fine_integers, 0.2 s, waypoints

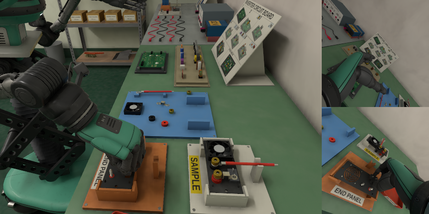R 310 -614 56, 0 0 -100, 94 -33 0, 4, tips 15 33 124, 15 60 125, 7 45 63, -11 43 56, -22 41 51. L 448 10 267, 41 -89 -21, -88 -45 13, 96, tips 15 12 123, 21 -106 124, 4 -106 125, -13 -107 122, -28 -104 102. Camera 301 -926 399, 21 80 -56, 96 -27 -3
30971,-61356,5562,-25596,-18187,14,417,1504,3347,12406,1547,6034,12488,674,4493,6296,-1051,4318,5580,-2197,4149,5133,44764,1005,26748,17541,-9532,12930,9600,1503,1195,12310,2112,-10563,12425,398,-10616,12531,-1257,-10692,12153,-2813,-10436,10223

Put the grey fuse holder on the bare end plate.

30913,-61323,5434,-25614,-18363,-34,0,1714,5423,11674,1856,4127,11720,671,4494,6286,-1028,4269,5587,-2153,4144,5135,44752,1009,26750,17543,-9534,12934,9600,1502,1195,12310,2112,-10562,12425,398,-10616,12531,-1257,-10692,12153,-2813,-10436,10223
